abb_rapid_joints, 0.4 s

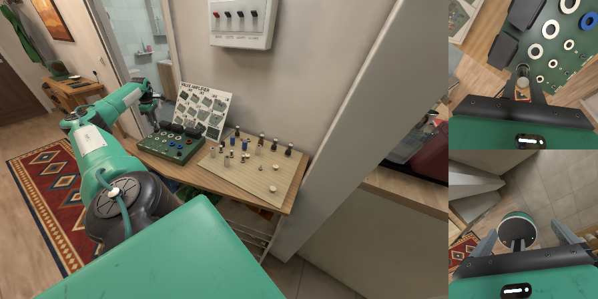R joints 84 38 -61 105 -88 115 -114, 550 -188 250, 0 0 -100, 0 -100 0, 110. L joints 100 101 -94 55 -95 93 93, 258 929 127, 1 1 -100, -65 -76 -1, 27. Torso joints 605. Base. Head 52 40. Camera 105 67 566, 47 60 -64, 79 -62 0
T_ROB_R: MoveAbsJ [84.0,38.5,-61.4,105.2,-88.1,115.2,-114.1], vmax, fine, tool0;
T_ROB_R: g_MoveTo 110.0;
T_ROB_L: MoveAbsJ [100.0,101.2,-94.1,54.8,-94.8,92.8,93.0], vmax, fine, tool0;
T_ROB_L: g_MoveTo 26.8;
Set_torso [605.4];
Set_base [0.0,0.0,0.0];
Set_head [51.9,39.9];

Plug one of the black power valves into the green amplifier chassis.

T_ROB_R: MoveAbsJ [84.1,38.2,-61.4,104.9,-88.1,115.3,-114.0], vmax, fine, tool0;
T_ROB_L: MoveAbsJ [99.6,100.7,-94.7,53.8,-93.9,92.5,92.5], vmax, fine, tool0;
T_ROB_L: g_MoveTo 0.3;
Set_torso [604.6];
Set_base [0.0,-0.1,0.0];
